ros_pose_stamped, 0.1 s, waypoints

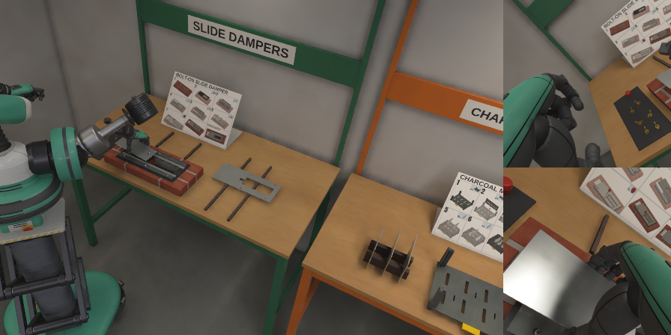R 403 -467 88, 6 7 -100, 67 -74 -1, 77, tips 15 0 124, 21 92 125, 4 92 125, -13 93 121, -28 89 109. L 423 -90 370, 20 -28 -94, -56 76 -34, 28, tips 16 -17 107, 16 -77 108, 6 -43 74, -10 -40 66, -22 -39 59. Base. Camera -1265 -353 1397, 69 -31 -66, -34 -94 8
right_pose: {position: {x: 0.4028, y: -0.4667, z: 0.0876}, orientation: {x: -0.932, y: -0.360, z: -0.042, w: 0.023}}
right_gripper: {position: 0.0771}
right_thumb: {thumb_x: 0.0148, thumb_y: -0.0002, thumb_z: 0.1242}
right_index: {index_x: 0.0206, index_y: 0.0922, index_z: 0.1251}
right_middle: {middle_x: 0.0044, middle_y: 0.0917, middle_z: 0.1253}
right_ring: {ring_x: -0.0126, ring_y: 0.0935, ring_z: 0.1214}
right_little: {little_x: -0.0278, little_y: 0.0892, little_z: 0.1089}
left_pose: {position: {x: 0.4226, y: -0.0903, z: 0.3704}, orientation: {x: -0.308, y: 0.936, z: -0.165, w: 0.051}}
left_gripper: {position: 0.0284}
left_thumb: {thumb_x: 0.0160, thumb_y: -0.0168, thumb_z: 0.1066}
left_index: {index_x: 0.0161, index_y: -0.0770, index_z: 0.1081}
left_middle: {middle_x: 0.0065, middle_y: -0.0434, middle_z: 0.0737}
left_ring: {ring_x: -0.0098, ring_y: -0.0400, ring_z: 0.0658}
left_little: {little_x: -0.0216, little_y: -0.0387, little_z: 0.0594}
base: {forward: 0.0000, left: 0.0000, turn_left: 0.000}

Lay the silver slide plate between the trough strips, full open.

right_pose: {position: {x: 0.4045, y: -0.4651, z: 0.0825}, orientation: {x: -0.930, y: -0.366, z: -0.040, w: 0.024}}
right_gripper: {position: 0.0626}
right_thumb: {thumb_x: 0.0146, thumb_y: 0.0249, thumb_z: 0.1234}
right_index: {index_x: 0.0201, index_y: 0.0784, index_z: 0.1261}
right_middle: {middle_x: 0.0040, middle_y: 0.0858, middle_z: 0.1253}
right_ring: {ring_x: -0.0127, ring_y: 0.0886, ring_z: 0.1223}
right_little: {little_x: -0.0278, little_y: 0.0900, little_z: 0.1092}
left_pose: {position: {x: 0.4224, y: -0.0908, z: 0.3704}, orientation: {x: -0.308, y: 0.936, z: -0.165, w: 0.050}}
left_gripper: {position: 0.0290}
left_thumb: {thumb_x: 0.0159, thumb_y: -0.0163, thumb_z: 0.1063}
left_index: {index_x: 0.0161, index_y: -0.0771, index_z: 0.1081}
left_middle: {middle_x: 0.0065, middle_y: -0.0440, middle_z: 0.0731}
left_ring: {ring_x: -0.0098, ring_y: -0.0399, ring_z: 0.0654}
left_little: {little_x: -0.0214, little_y: -0.0388, little_z: 0.0595}
base: {forward: 0.0001, left: 0.0011, turn_left: 0.000}
